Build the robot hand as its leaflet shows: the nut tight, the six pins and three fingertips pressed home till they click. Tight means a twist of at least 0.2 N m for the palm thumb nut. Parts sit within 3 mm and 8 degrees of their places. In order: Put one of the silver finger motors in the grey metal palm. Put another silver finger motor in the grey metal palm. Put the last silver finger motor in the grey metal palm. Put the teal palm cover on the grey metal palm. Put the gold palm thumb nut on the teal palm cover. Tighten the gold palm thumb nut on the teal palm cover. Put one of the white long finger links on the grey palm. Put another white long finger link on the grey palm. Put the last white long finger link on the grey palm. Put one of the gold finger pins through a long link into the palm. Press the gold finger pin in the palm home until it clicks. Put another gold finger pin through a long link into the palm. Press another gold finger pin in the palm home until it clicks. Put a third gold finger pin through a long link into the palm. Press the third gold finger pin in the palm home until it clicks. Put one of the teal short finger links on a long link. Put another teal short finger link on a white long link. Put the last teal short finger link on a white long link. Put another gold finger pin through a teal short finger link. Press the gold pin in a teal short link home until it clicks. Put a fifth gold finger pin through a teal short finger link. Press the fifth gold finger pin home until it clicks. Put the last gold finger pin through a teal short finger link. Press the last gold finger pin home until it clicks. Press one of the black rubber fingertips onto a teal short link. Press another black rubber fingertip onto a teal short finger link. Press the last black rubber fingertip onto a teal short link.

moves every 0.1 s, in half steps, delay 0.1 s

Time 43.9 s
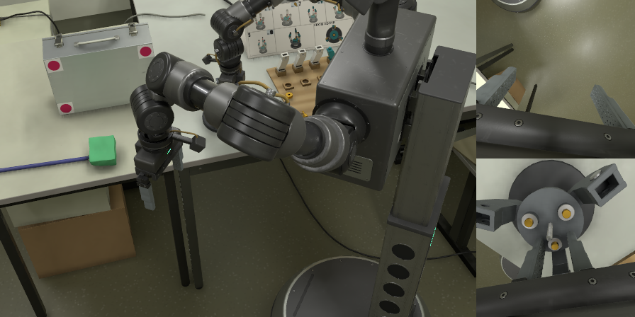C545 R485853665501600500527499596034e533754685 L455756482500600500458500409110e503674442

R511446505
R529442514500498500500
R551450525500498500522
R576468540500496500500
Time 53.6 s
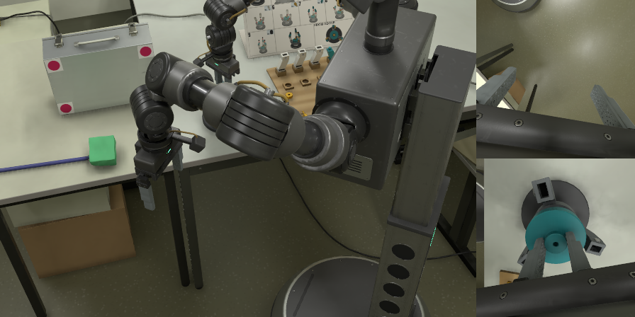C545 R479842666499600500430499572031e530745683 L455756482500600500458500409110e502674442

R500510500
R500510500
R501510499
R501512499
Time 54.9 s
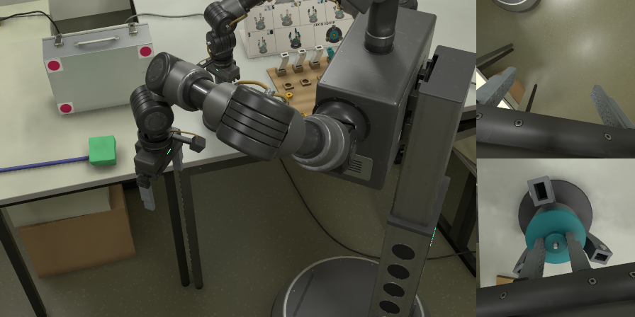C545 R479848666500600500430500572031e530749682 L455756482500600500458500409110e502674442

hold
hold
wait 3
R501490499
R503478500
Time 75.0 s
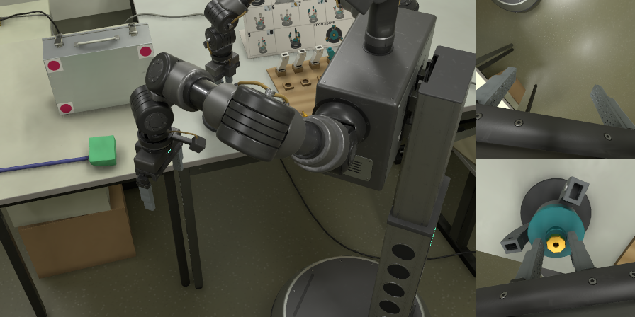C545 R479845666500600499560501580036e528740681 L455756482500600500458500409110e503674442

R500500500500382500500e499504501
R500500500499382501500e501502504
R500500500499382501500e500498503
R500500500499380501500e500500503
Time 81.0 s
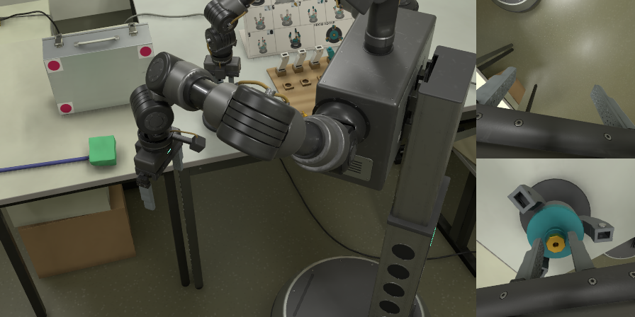C545 R479845666501600499600499495036e528741681 L455756482500600500458500409110e503674442

R500500500499382501500e501502504
R500500503499382501500e504508504
R501500501499382501500
R501500501499382501500e501500501
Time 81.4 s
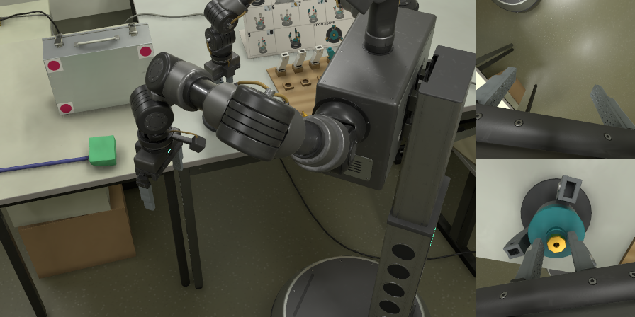C545 R479845666500600499570501572036e527740681 L455756482500600500458500409110e503674442

R499498499499382501500
R500500500500380500500e497502500
R500500500501380501500e500504503
R500500500499380501500
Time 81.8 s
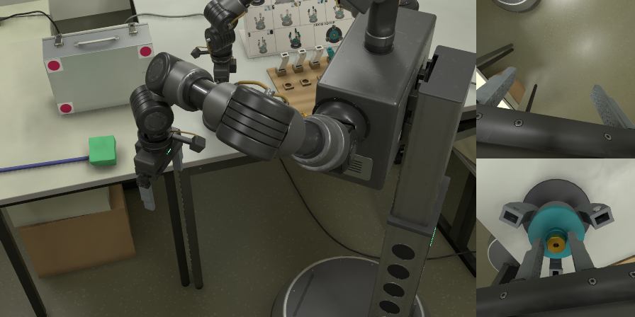C545 R479845666501600499503501600036e527740680 L455756482500600500458500409110e502674442

R500500500499382501500e500498503
R500500500499380501500e500502497
R503500500500382500500e500502503
R500500500500380500464e497498500
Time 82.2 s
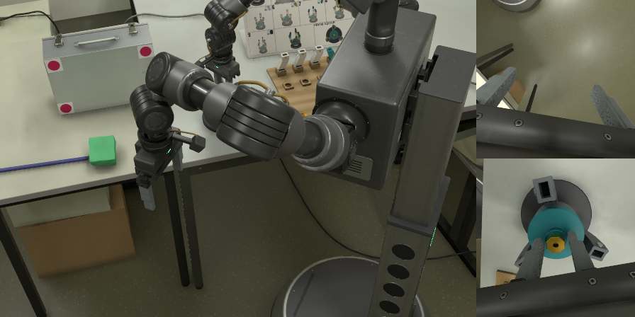C545 R479845666500600499420501561036e527740680 L455756482500600500458500409110e503674442

R500502500500410500500
R500500500500456500500e500502503
R500498500
hold
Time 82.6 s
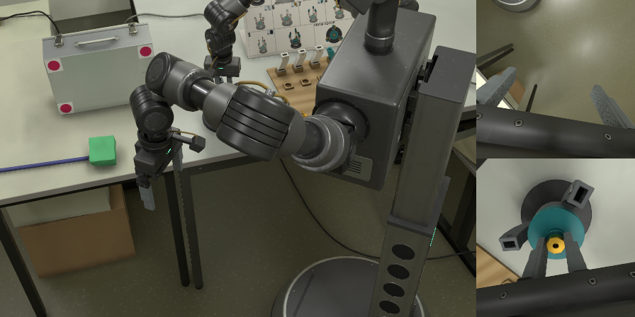C545 R479845666501600500401501513024e527740680 L455756482500600500458500409110e503674442

R500498500500530500500
R500498500500576500500
R500498500500608500500
R500498500500618500500
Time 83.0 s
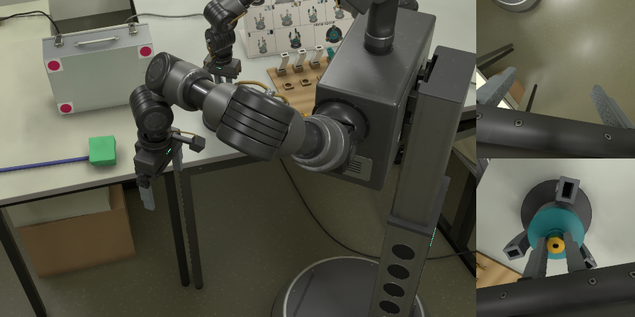C545 R479845666501600500411501545024e528742681 L454756482500600500458500409110e503674442

R500498500500620500500
R500498500501618499500
R500498500501618499500
R501498499501618499500
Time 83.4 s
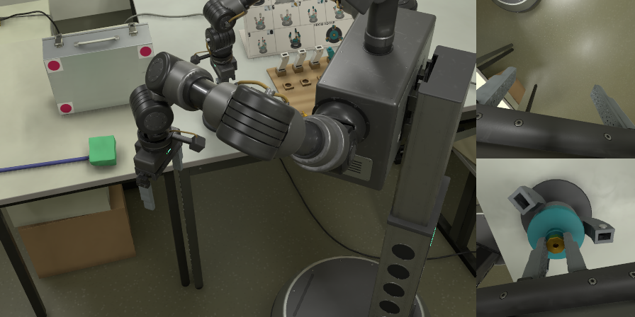C545 R479845666501600499475501597024e530748683 L455756482500600500458500409110e503674442

R501498499500618500500
R501498499501620499500e504518501
R501498499501620499500
R501498499501618499500e499502499
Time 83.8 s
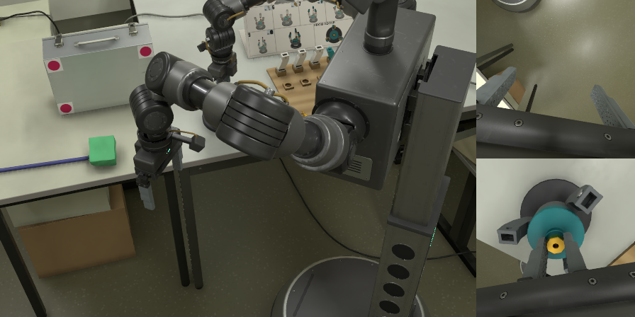C545 R479845667500600499546501589024e532752684 L454756482500600500458500409110e503674442

R500498497501618499500e497500497
R500498497501618499500e497496497
R500498497501618499500e499500499
R500498497501618499500e499498499
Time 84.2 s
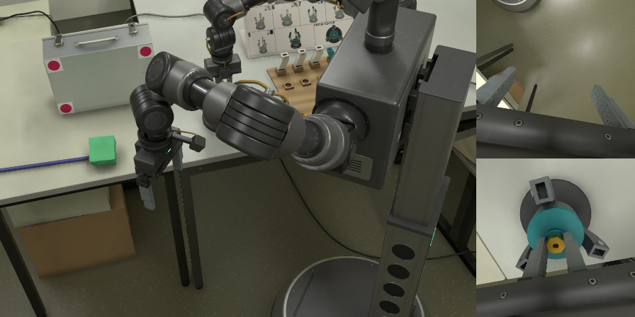C545 R479845667500600499599500514024e532753684 L455756482500600500458500409110e502674442

R500498497501618499500e497496497
R500498497500620497500e496496496
R500498497499618499500e496498499
R500498497500618500500e496500499
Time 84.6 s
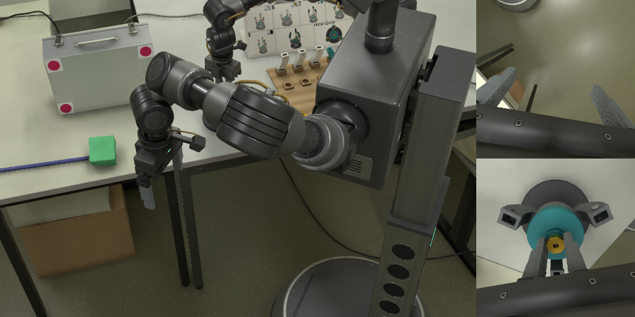C545 R479845667500600500582500443024e532753684 L455756482500600500458500409110e503674442

R499498499501618499500e496500496
R499498499501620499500e496502496
R499498499500618500500e496496499
R499498499500616500500
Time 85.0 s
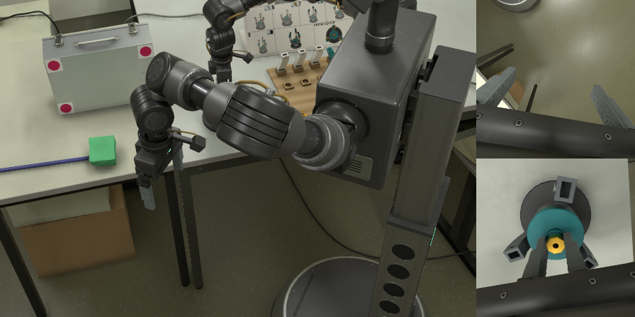C545 R479845666501600500502500400024e532753684 L455756482500600500458500409110e502674442

R499498499500618500500e501508501
R499498499501618499500
R499498499501590499500
R499498499500546500500
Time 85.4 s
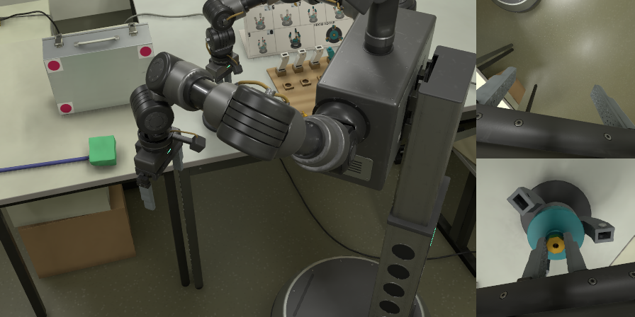C545 R479845666501600499428500431024e532755684 L455756482500600500458500409110e503674442

hold
hold
R500498500500500500512
hold
hold
